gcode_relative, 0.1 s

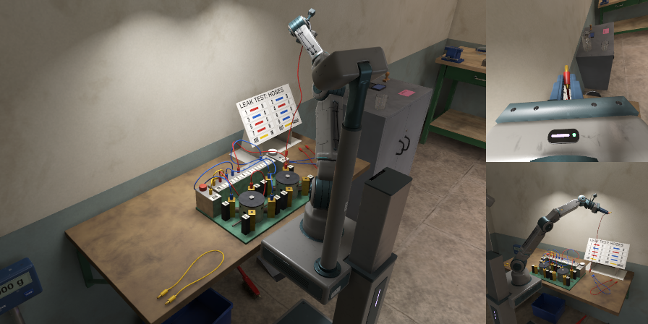R 599 -494 645, 42 -81 -41, -91 -35 -24, 12. Base. Camera -557 998 1094, 62 -59 -52, -68 -73 1

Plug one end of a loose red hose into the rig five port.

G91 G1 X0.0 Y0.0 Z0.0 A0.0 B0.0 C0.0 S0.1
